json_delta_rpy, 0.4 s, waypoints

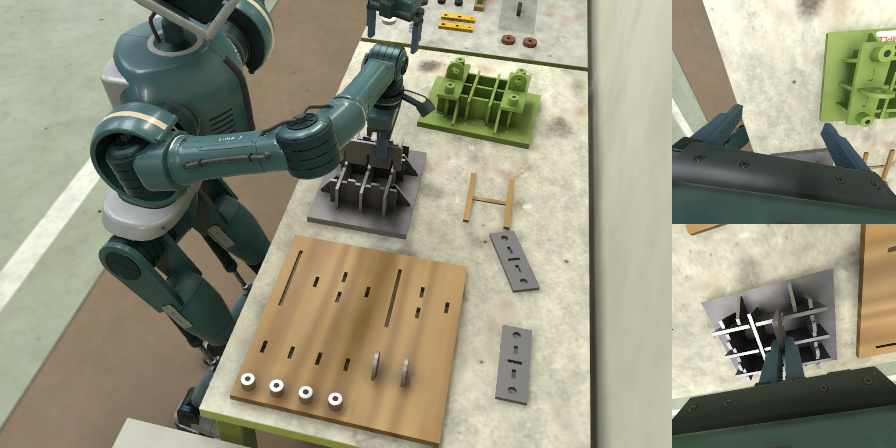R 412 72 983, 0 0 -100, 0 -100 0, 6. L 360 440 1019, -1 1 -100, 93 -36 -1, 110. Base. Camera 589 -1012 1875, -17 68 -71, 97 25 0

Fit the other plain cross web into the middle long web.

{"right": {"position": {"x": 1.9, "y": -0.9, "z": -13.4}, "rotation": {"roll": 0.5, "pitch": 0.1, "yaw": 0.1}, "grip": 0.00}, "left": {"position": {"x": -0.1, "y": -0.3, "z": 0.3}}, "base": {"forward": 0.0, "left": 0.1, "turn_left": 0.0}}
